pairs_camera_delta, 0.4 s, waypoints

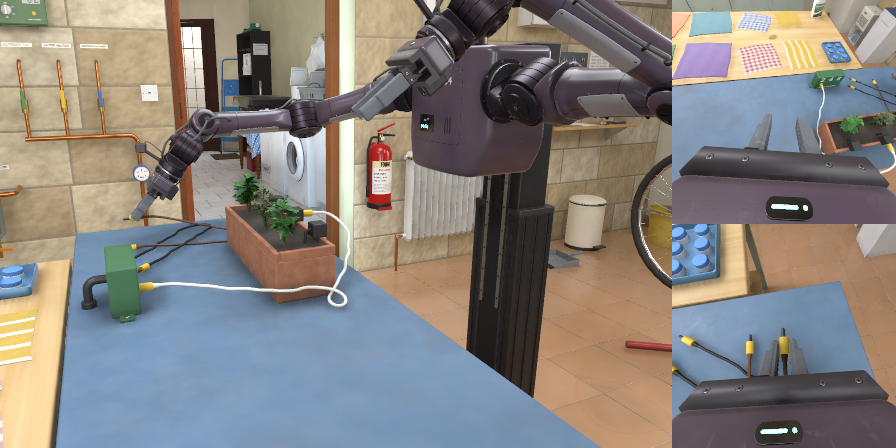R -499 -24 1326, -59 80 1, -33 -25 91, 14. L 41 -159 733, -75 66 4, -18 -26 95, 34. Base. Camera 1222, 0 -96 -27

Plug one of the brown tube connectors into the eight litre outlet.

R: position x=+47 y=-22 z=-99 rotation rx=-0.5 ry=-1.9 rz=+0.4 grip=-13 | L: position x=+0 y=+0 z=+0 rotation rx=+0.0 ry=+0.0 rz=+0.1 | base forward=+0 left=+0 turn_left=+0.0
